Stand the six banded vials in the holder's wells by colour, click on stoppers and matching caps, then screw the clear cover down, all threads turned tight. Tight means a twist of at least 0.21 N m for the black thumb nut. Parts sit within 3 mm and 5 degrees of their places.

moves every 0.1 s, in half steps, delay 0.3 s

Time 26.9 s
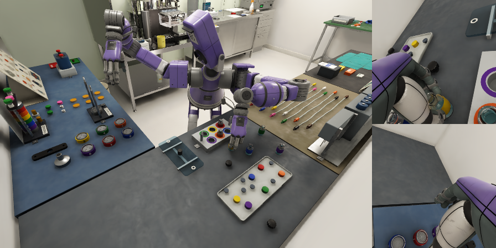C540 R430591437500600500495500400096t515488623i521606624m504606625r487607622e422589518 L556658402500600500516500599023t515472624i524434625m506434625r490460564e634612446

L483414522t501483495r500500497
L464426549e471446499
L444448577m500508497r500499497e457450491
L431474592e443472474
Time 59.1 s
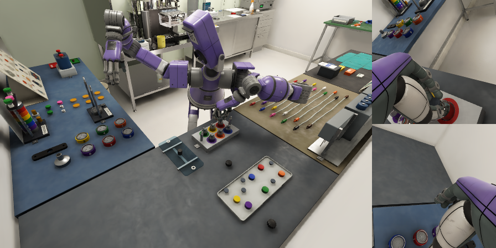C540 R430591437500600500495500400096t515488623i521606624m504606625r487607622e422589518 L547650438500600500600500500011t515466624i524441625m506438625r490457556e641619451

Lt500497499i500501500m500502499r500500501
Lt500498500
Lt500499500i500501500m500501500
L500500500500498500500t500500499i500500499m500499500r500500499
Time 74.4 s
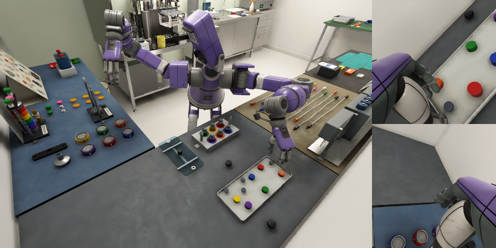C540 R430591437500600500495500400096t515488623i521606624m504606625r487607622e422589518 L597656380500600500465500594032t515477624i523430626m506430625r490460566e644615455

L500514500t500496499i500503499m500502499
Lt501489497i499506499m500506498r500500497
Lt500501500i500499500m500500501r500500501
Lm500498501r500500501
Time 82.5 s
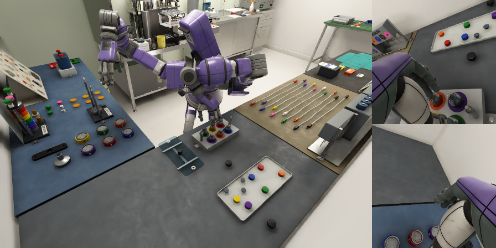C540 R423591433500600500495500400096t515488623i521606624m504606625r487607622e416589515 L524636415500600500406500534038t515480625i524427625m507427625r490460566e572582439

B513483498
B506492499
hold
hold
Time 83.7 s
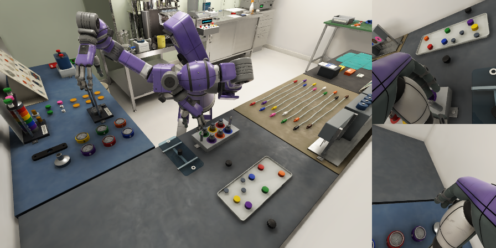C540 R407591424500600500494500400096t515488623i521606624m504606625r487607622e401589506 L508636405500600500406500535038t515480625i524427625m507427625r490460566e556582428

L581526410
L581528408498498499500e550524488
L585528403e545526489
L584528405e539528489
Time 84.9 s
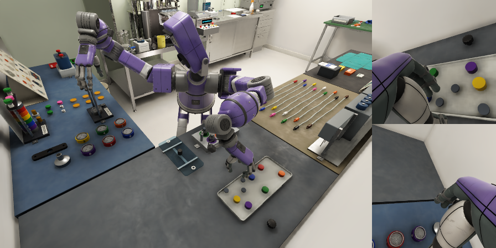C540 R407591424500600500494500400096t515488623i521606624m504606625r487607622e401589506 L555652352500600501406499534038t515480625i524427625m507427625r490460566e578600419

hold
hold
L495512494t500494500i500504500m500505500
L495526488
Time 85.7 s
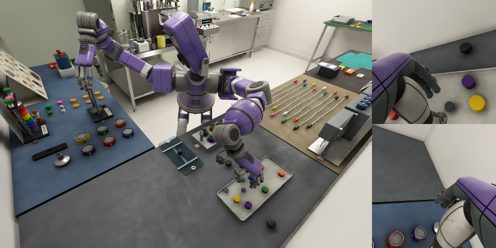C540 R407591424500600500494500400096t515488623i521606624m504606625r487607622e401589506 L557655347500600500406500534030t515475625i524430625m507430625r490460566e577603418

L500516500t500494499i500503500m500504499r500500499
Lt500505501i501500500m500499501r500500501
Li500500499
Li500499500
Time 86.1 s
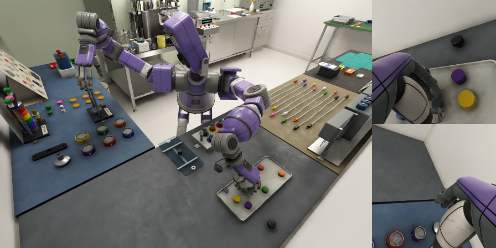C540 R407591424500600500494500400096t515488623i521606624m504606625r487607622e401589506 L557663346500600500406500534020t515469623i524433625m506434625r490460565e576606417

Lt500498500i500503500m500503500
L501500498500498500500t500495500m500506500
L503500499i500505500
Lt500498500i500502500m500501500
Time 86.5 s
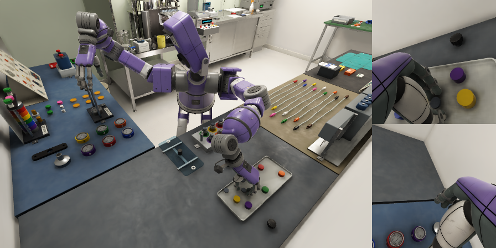C540 R407591424500600500494500400096t515488623i521606624m504606625r487607622e401589506 L557664346500600500406500535025t515473624i524433625m506434626r490460566e576606416

Lt500493498i499504499m500504498r500500499
Lt501485495i499507498m500507497r500500497
Lt501483494i499508497m500509496
L499496502t500489497i499505499m500508497r500500497
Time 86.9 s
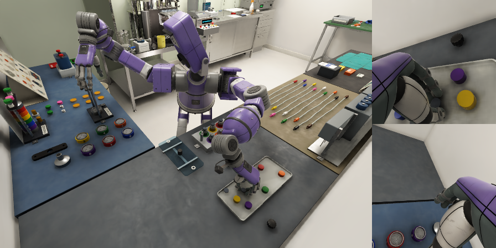C540 R407591424500600500494500400096t515488623i521606624m504606625r487607622e401589506 L557664345500600500406500534016t516469624i524437625m506438626r490460566e576606416

L499480510r500500497
L500462527
L498458560m499507497r500500497
L498462594500502500500e564452535
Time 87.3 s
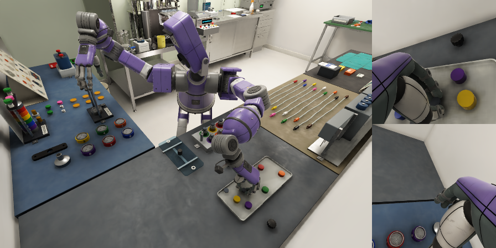C540 R407591424500600500494500400096t515488623i521606624m504606625r487607622e401589506 L557663346500600500406500534010t516465623i524440624m507439625r490460563e576606416

L496472612500504500500t500490497i499503499r500499497e567454540
L496476625500504500500t500489496i499504498e564458543
L496478625502504501500t500487496i499506498m500508497r500499498e556468541
L496478627502504501500r500499499e550472541
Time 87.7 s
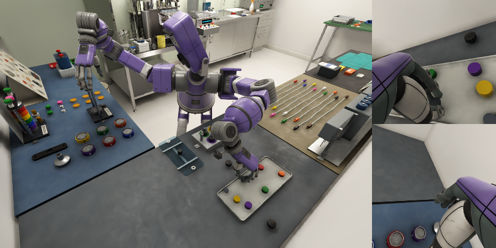C540 R407591424500600500494500400096t515488623i521606624m504606625r487607622e401589506 L557656357500600499406500534010t516466624i523440625m506440625r490460559e584599421

L496478627502504501500t500485495i499507498m500510496r500499499e540474538
L496480625504504499500m500509496r500499499e533474535
L496478627t500486495i499506498e525472535
L495480624503502499500t499488496i500505498m499508497e520476531
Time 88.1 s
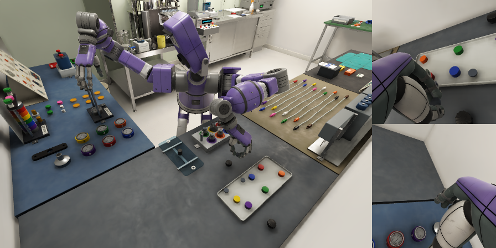C540 R407591424500600500494500400096t515488623i521606624m504606625r487607622e401589506 L556651383500600498407501538010t516465624i523440625m506440625r490458557e597591430

L495482616502504501500t499489496m499507497e516486524
L496488606t499490497i500504499e510494514
L499500577i499503499e503498503
L498510547504502499500t500489497
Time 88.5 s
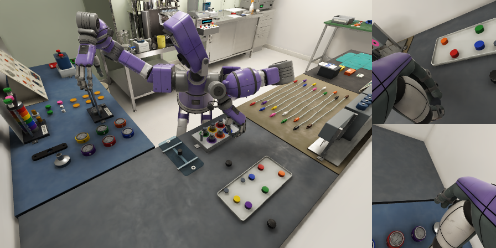C540 R407591424500600500494500400096t515488623i521606624m504606625r487607622e401589506 L555646409500600498408501540010t516465624i523441625m506440625r490457556e603586437

L499510523
Lt500492498m500506498
Lt499494498i500502499m500505498
Li500501500
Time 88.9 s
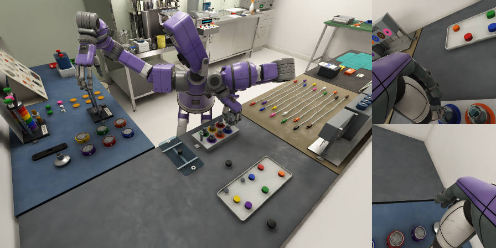C540 R407591424500600500494500400096t515488623i521606624m504606625r487607622e401589506 L555646426500600499409501542010t515466624i524441625m506440625r490457556e604585439

L498502499t499495498m500504498
L498510499t500494498r500500501
L498516499t500493498
L498518499t500491498i499503499m500506498
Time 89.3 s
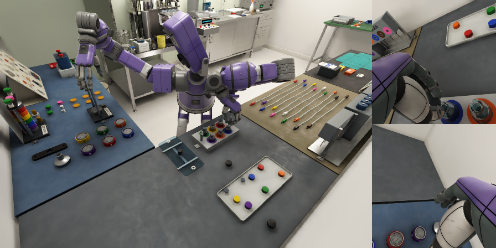C540 R407591424500600500494500400096t515488623i521606624m504606625r487607622e401589506 L555646427500600500409500542011t515467624i524440624m506440625r490457556e604585439

L498514499t500490498i499504499
L500508500r500500499
Lt500492497i500503499
Lt499497499i500501500m500504499r500499499
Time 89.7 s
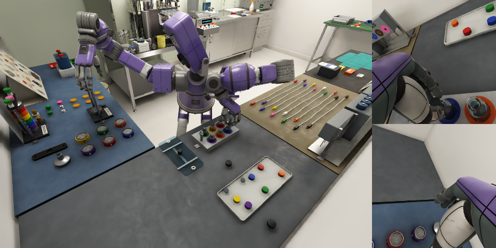C540 R407591424500600500494500400096t515488623i521606624m504606625r487607622e401589506 L554649427500600500409500542011t515466624i524440625m506440625r490457557e603586438

Lt499501500i500498500m501501499r500501502
Li500499500
L500500500500498500500t500499500m500501500r500500501
Li500501500m499500500r500499498
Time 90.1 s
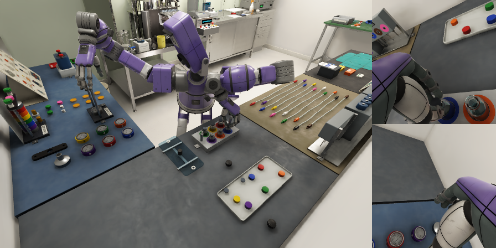C540 R407591424500600500494500400096t515488623i521606624m504606625r487607622e401589506 L554650427500600500409500542011t515467624i524440625m506440626r490457556e603586437

L500500500500498500500t500500499i500499500m499499500
Lt500501500m500498500r500500499
Lt500502500i500497500m500497500
L500498500500502500500t500505500i500494500m500494500r500501502
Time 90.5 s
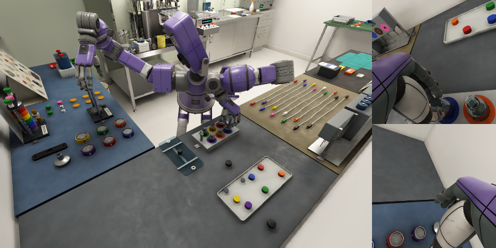C540 R407591424500600500494500400096t515488623i521606624m504606625r487607622e401589506 L555650427500600500409500541014t515468625i524439625m506439626r490457557e603586437

L500492500t500506500i500494500m500494500r500501505
L500484500t500505500i500495500r500503506
L507482498r500502506
L514486496r500501505
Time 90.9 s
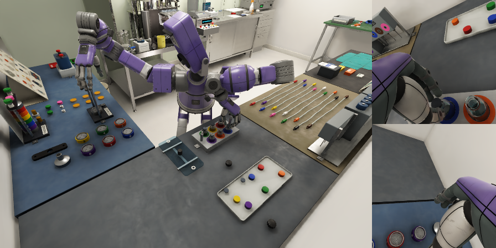C540 R407591424500600500494500400096t515488623i521606624m504606625r487607622e401589506 L554650427500600500409500541020t515470624i524436625m506435626r490457556e603586437

L523492493t500501500
L528498490r500500502
L524506491
L516512495
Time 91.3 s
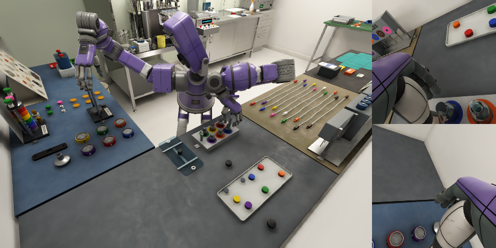C540 R407591424500600500494500400096t515488623i521606624m504606625r487607622e401589506 L556647426500600500409500542029t515475624i524431625m506431626r490460564e605586439

L507516498
L502520501
L500524500
L503528499
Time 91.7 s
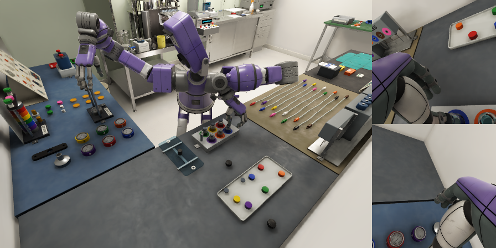C540 R407591424500600500494500400096t515488623i521606624m504606625r487607622e401589506 L561647425500600500409500542029t515476624i524431625m506431626r490460566e610589441

L503526499
hold
Lt501502502
hold
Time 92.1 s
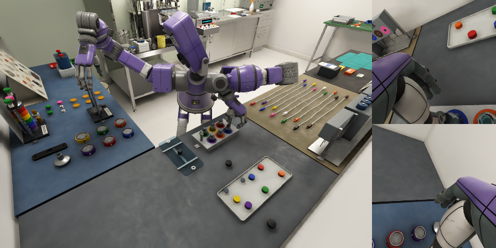C540 R407591424500600500494500400096t515488623i521606624m504606625r487607622e401589506 L561648425498600499409499542029t514475623i524431625m506431626r490460566e611590441

hold
L501498490501502498500t502507502i500496500m500496499
L501474477500508500500t502508502
L501470456498526499500
L500482439497544497500t499501499
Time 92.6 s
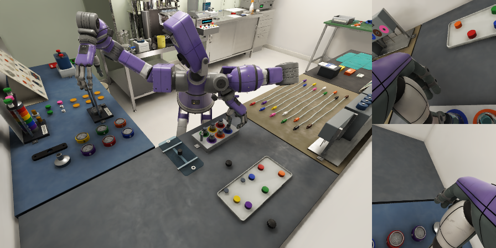C540 R407591424500600500494500400096t515488623i521606624m504606625r487607622e401589506 L561648425497600500409498542028t514474624i524431625m506431626r490460566e612590441

L502500427497554497500t499498499e527528508
L502508421498558499500e534544506
L502510421498560499500e536554505
L504512422498558499500e534554506
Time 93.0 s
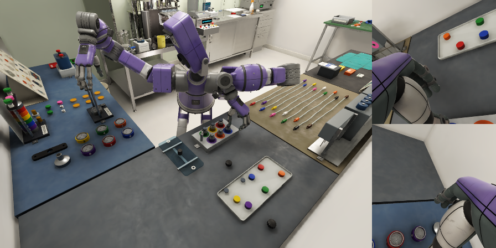C540 R407591424500600500494500400096t515488623i521606624m504606625r487607622e401589506 L561644417497600500418498557039t516482625i524427625m506427625r490460566e615592443

L504512422498558499500e529552507
L502512421497560501500e527550508
L502510421496558501500
L504510422496558501500
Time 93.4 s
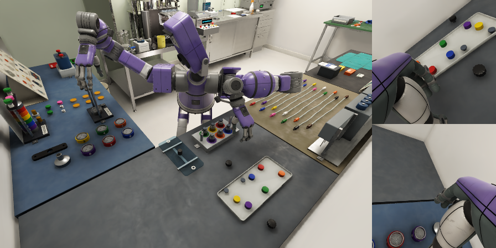C540 R407591424500600500494500400096t515488623i521606624m504606625r487607622e401589506 L561646400498600501448498585038t515480625i524427625m506427625r490460566e621602444

L504512422498560499500
L502512421497558501500
L502510421497558501500
L502510421497560501500
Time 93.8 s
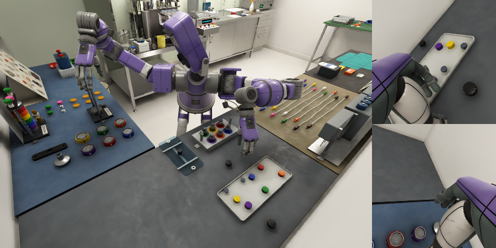C540 R407591424500600500494500400096t515488623i521606624m504606625r487607622e401589506 L562649384499600501488499599038t515480625i524427625m506427625r490460566e625611445

L500510427497556501500e481508475
L500508433497548501500
L501506450497536501500
L501506465498526499500
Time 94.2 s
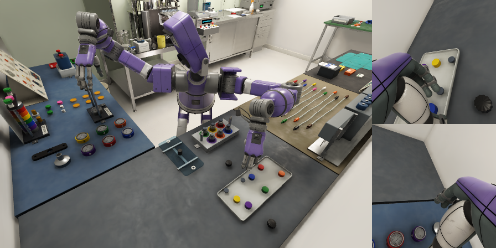C540 R407591424500600500494500400096t515488623i521606624m504606625r487607622e401589506 L562651367500600501530499595038t515480625i524427625m506427625r490460566e624615441

L501502484498512499500
hold
hold
hold
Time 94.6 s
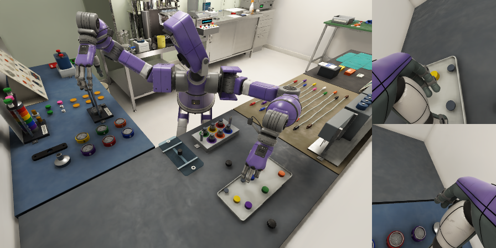C540 R407591424500600500494500400096t515488623i521606624m504606625r487607622e401589506 L562653356500600500555500583038t515480625i524427625m506427625r490460566e619616436

L493512502t500494499i500504500m500504500
L487526507500502500500
L485538508t500495500i500504500m500504500
L488542505t500499500i499500500m501500500
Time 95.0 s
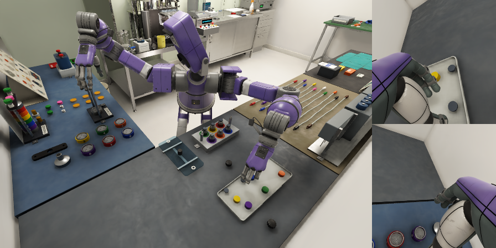C540 R407591424500600500494500400096t515488623i521606624m504606625r487607622e401589506 L563653356500600500557500582038t515480625i524427625m506427625r490460566e619617435

L493538502t500492498i499503499m500503499r500499499
L497528501t500499500i500500501m500501500r500500501
L499514502t500493498i500504499m500504499r500500499
Lt500504501i501500500m500500501r500500501
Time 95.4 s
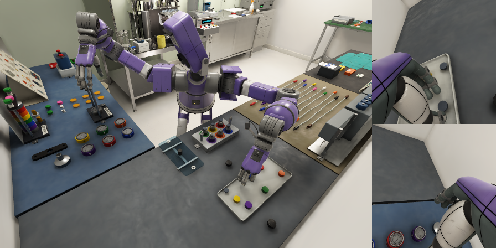C540 R407591424500600500494500400096t515488623i521606624m504606625r487607622e401589506 L560660357500600500557500582028t515474624i524431625m506431625r490460566e619619435

Lt500498500i500502500m500501500r500499500
Lt501492498i500504499m500504499r500499498
Lt500501501i500501501m500502501r500500501
L501502498500498500500t499500502i500503501m500503501r500501501
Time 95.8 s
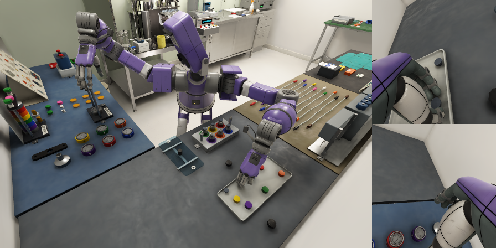C540 R407591424500600500494500400096t515488623i521606624m504606625r487607622e401589506 L559663357500600500557500582020t515469623i523434624m506434624r490460565e619621435

Lt499506502m500503501
Lt500498499i500502499m500502499
Lt501488497i499506498m500506498r500500498
Lt502480494i499509497m500509496r500500497
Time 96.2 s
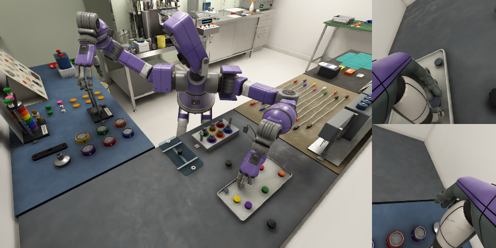C540 R407591424500600500494500400096t515488623i521606624m504606625r487607622e401589506 L560663357500600500557500582018t515469624i524435626m506436625r490460566e619621435

Lt502480493i499510497m499510496r500500497
L499496502r500500497
L497480510500502500500r500500497
L493464521500508500500t501484494i498510497m500509496r500500497e506480508
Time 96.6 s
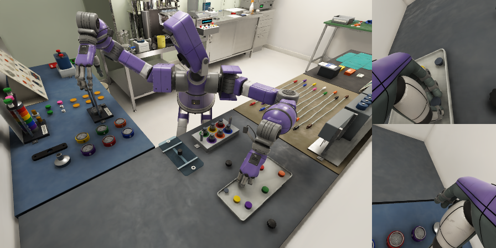C540 R407591424500600500494500400096t515488623i521606624m504606625r487607622e401589506 L560664357500600500557500582011t516465624i523439625m506439625r490460564e619621435

L486458550500522500500r500499497
L479458581500538500500t501485495m501507497r500499497
L475464601500548500500t500487496i498509497m500506498r500499497
L471470612502552501500t500488496i498508497m500505498r500499498
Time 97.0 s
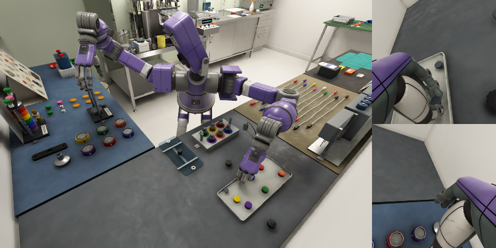C540 R407591424500600500494500400096t515488623i521606624m504606625r487607622e401589506 L559660359500600500558500581009t516464623i524439625m505441624r490460560e620619436

L470474614502554501500t500490496i498506498m500504498e523498532
L470474616502554501500t501492497i499505498m501503498r500499499e518494529
L470472616502554501500t501493498m500503499r500499499e516494524
L470474614502554501500t501489497i499506498m500505498e510498516
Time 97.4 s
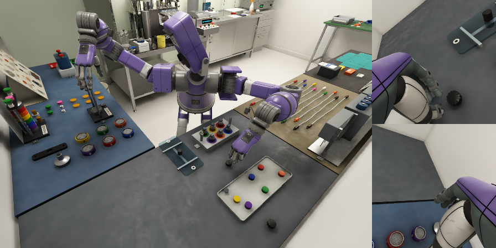C540 R407591424500600500494500400096t515488623i521606624m504606625r487607622e401589506 L554652378500600499580500559009t515465624i524440625m506440624r490458557e626619443

L473474607502550501500t502484494i498509497m500508497e505496510
L476484595502544501500t502483494e502494507
L482496570502532501500t502484494e503498505
L486506544502520501500t502485495
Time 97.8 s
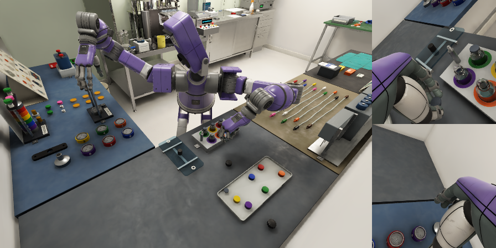C540 R407591424500600500494500400096t515488623i521606624m504606625r487607622e401589506 L548647402500600499597500525010t515465624i524440625m506440624r490457556e629617448

L493508521t502486495i498508497m499507497
hold
Lt502487496
Lm500506498
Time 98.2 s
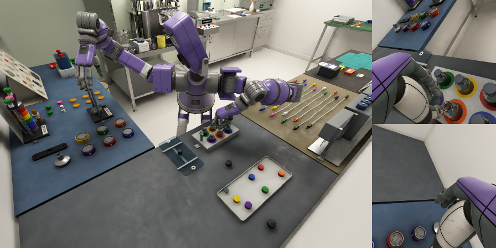C540 R407591424500600500494500400096t515488623i521606624m504606625r487607622e401589506 L544645417500600500600500501009t515465623i524440625m506440624r490457556e630617450

L501502498
L503512499
L504520499t502488496i499507498
L502520501
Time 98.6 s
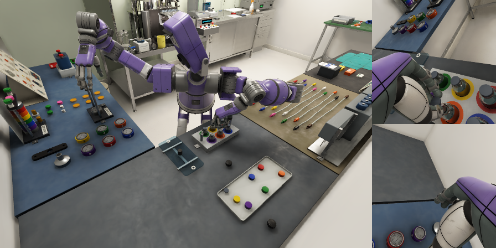C540 R407591424500600500494500400096t515488623i521606624m504606625r487607622e401589506 L544646418500600500600500501010t515465624i523440625m505441624r490457556e630617450

L500516500501500498500t502489496i499506498m501505497
L500510500t502490497m501505498
Lt501490497m500504498
Lt501488496m500505498
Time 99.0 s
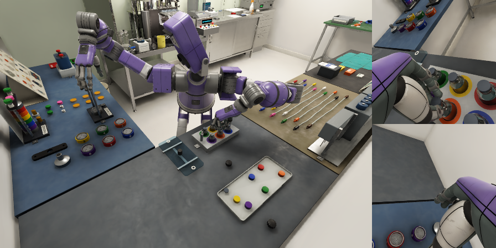C540 R407591424500600500494500400096t515488623i521606624m504606625r487607622e401589506 L544649418500600500600500501010t515465624i524440625m505440625r490457556e631619450

hold
Lt501490497i499505498m500504498
Lt500497499i500502499m500502499
L500500500500498500500t500501500i500499500m500499500
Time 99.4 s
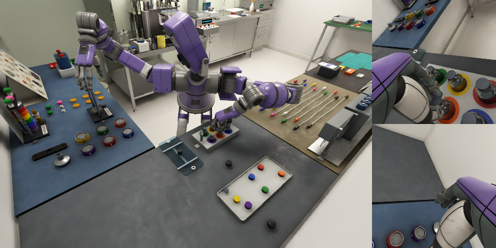C540 R407591424500600500494500400096t515488623i521606624m504606625r487607622e401589506 L544650418500600500600500500011t515466624i524440625m506440625r490457556e631619450

Lt500501500i500499500m500499500
Lt500502500i500498500m500498500
L500498500500502500500t500502500i500498500m500498500
L500496500t500506500i500494500m500494500r500501502
